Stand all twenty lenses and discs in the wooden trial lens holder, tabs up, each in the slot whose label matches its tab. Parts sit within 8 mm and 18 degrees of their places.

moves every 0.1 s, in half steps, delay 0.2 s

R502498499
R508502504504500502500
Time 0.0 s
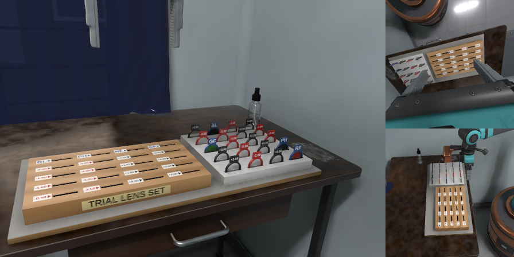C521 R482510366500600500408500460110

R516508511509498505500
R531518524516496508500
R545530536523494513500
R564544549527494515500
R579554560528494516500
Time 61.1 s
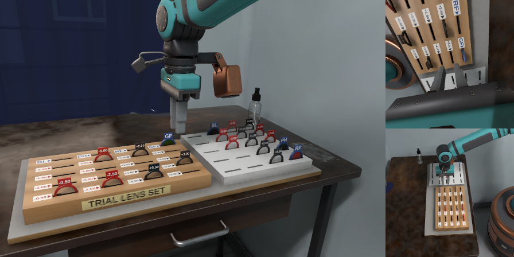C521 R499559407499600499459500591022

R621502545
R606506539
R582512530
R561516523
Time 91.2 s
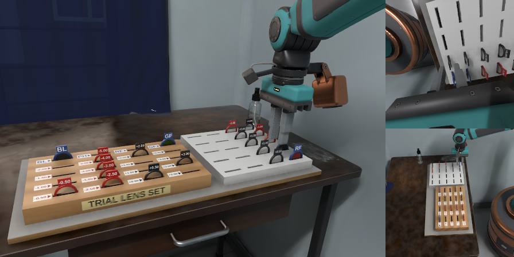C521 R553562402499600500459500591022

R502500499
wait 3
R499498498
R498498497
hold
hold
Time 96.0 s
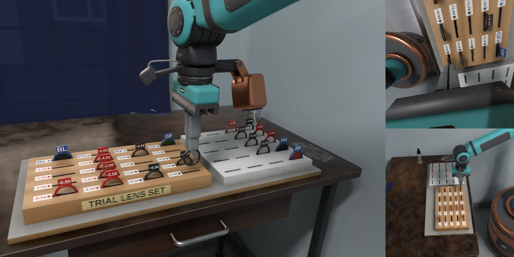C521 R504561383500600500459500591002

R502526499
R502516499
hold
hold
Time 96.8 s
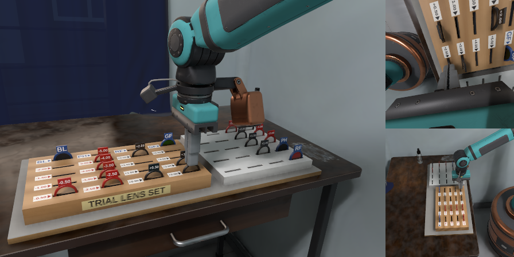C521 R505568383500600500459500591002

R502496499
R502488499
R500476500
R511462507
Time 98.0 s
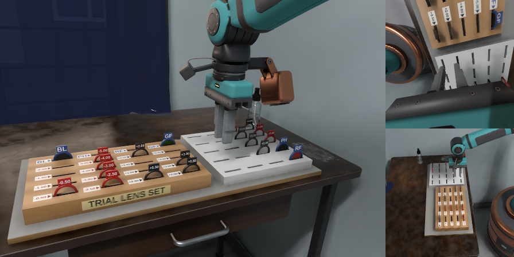C521 R523559396499600500459500591022

R601506568
R583510555
R562516541
R542516528
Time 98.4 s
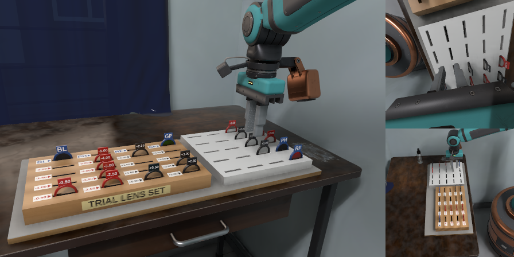C521 R541560409499600499459500591022

R524514514
R511508507
R503502500
hold
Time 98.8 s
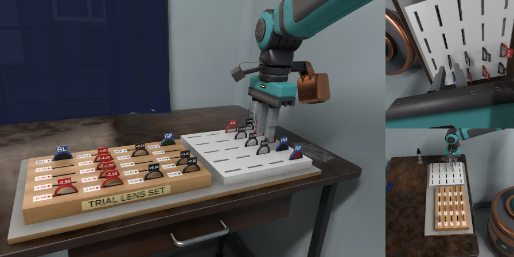C521 R548563414500600500459500591022

hold
R500518497
R500536497
R500540497
R502528499500500500478
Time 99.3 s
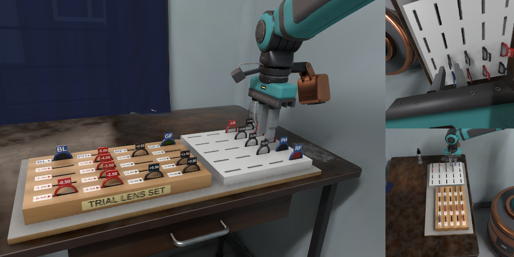C521 R548564414500600500459500591022

hold
hold
R499498498
hold
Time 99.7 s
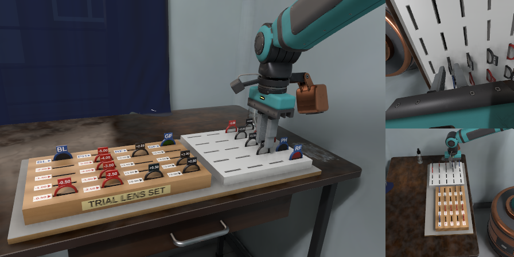C521 R549569414500600500459500591022

hold
hold
hold
hold
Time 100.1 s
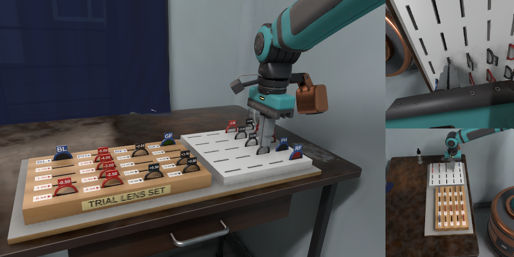C521 R548569414500600500459500591002

R500484497
R500466497
R496440495
R487422493
R456416479
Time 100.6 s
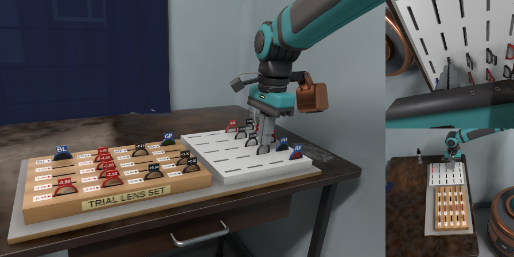C521 R548568414500600500459500591002

R423422463
R394446448
R378468440
R371486438
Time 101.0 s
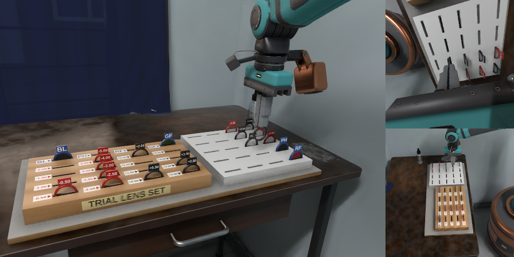C521 R543555411500600500459500591002

R370494436
R369498435
R369500435
R369500435
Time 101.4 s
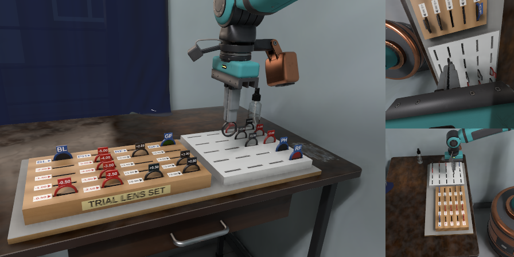C521 R522551402501600501459500591002

R371502438
R383504444
R399504452
R421506460
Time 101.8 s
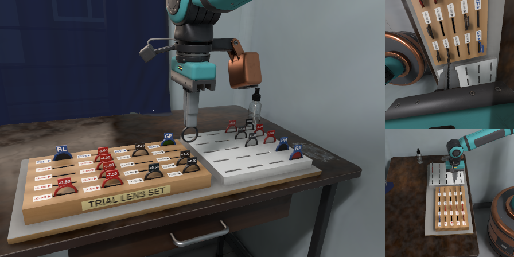C521 R501551391501600501459500591002

R438508469
R463510481
R480508490
R494504495
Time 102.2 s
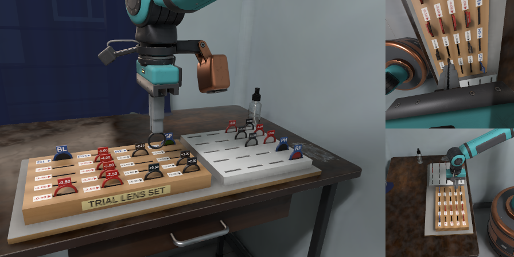C521 R486552384500600500459500591002

hold
hold
hold
R502518499
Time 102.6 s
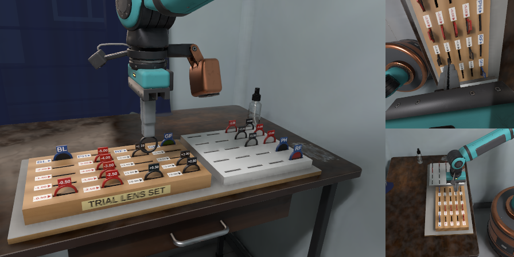C521 R483554383500600500459500591002

R502538499
R502552499
R502552499
R502546499
R502540499
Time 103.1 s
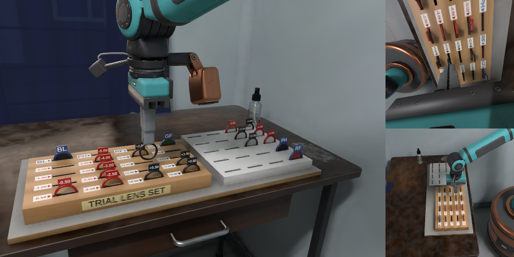C521 R483559383500600500459500591002

R502534499
R502526499
R502514499
hold
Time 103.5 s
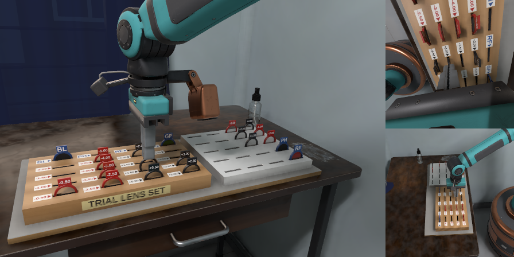C521 R483567383500600500459500591002

hold
R502502499500500500520
hold
hold
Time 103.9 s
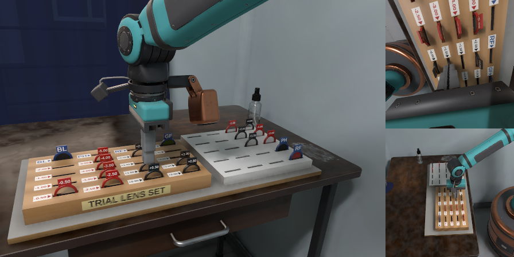C521 R483568383500600500459500591008

hold
R502494499
R502484499
R504470499
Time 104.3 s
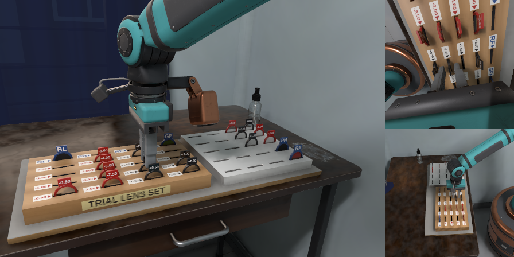C521 R483569383500600500459500591022

R519456511
R538448523
R567458544
R591472561
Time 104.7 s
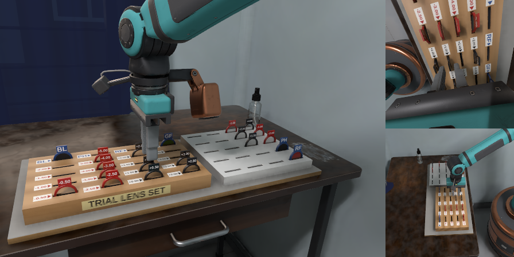C521 R484564384500600500459500591022

R606486572
R613492577
R614496579
R616496577
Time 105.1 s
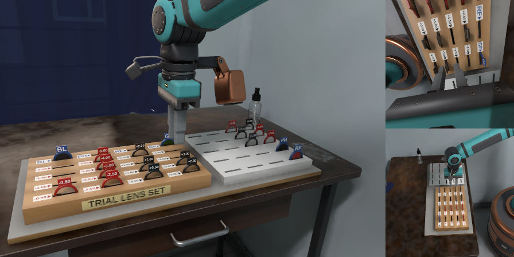C521 R499560394500600500459500591022

R614498576
R614498576
R613500577
R610502577
